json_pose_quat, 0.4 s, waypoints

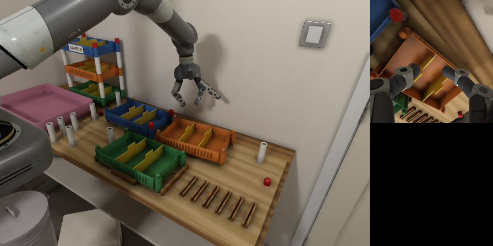R 772 -87 986, 6 -9 -99, 71 -70 11, 38, tips 0 -32 176, 30 125 157, 0 29 178, -30 123 158. Camera -60 -571 1422, 74 45 -50, 53 -85 3
{"arm": {"position": [0.772, -0.087, 0.986], "rotation": [0.056, 0.922, 0.384, 0.012], "gripper": 0.038, "thumb": [0.000, -0.032, 0.176], "index": [0.030, 0.125, 0.157], "middle": [0.000, 0.029, 0.178], "ring": [-0.030, 0.123, 0.158]}}

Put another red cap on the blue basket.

{"arm": {"position": [0.729, -0.228, 0.984], "rotation": [0.060, 0.891, 0.449, -0.009], "ring": [-0.030, 0.125, 0.157]}}
